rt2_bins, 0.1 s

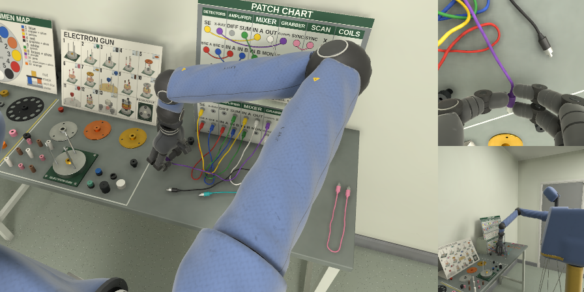R 700 75 900, 7 16 -98, -90 44 1, 5, tips 0 -15 159, 15 12 160, -15 14 161. Base. Camera 24 -310 1843, 63 19 -75, 29 -96 0

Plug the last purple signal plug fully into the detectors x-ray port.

0 130 127 144 129 128 109 254 128 128 128 128 128 128 128 128 128 128 128 128
